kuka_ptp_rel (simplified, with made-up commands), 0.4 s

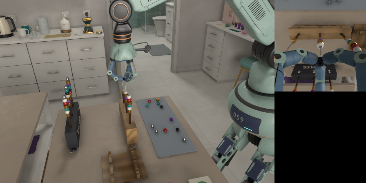R joints 22 29 76 4 67 -66, 521 -206 215, 0 1 -100, 73 68 1, 10, tips 0 -13 131, 11 6 131, -11 6 131. Torso joints 254. Base. Camera 816 456 562, -41 -78 -48, -88 48 -3

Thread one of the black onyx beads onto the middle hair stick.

PTP_REL {A1 -0.29, A2 0.00, A3 0.44, A4 -0.49, A5 -0.67, A6 0.50}
GRIP(0.0)
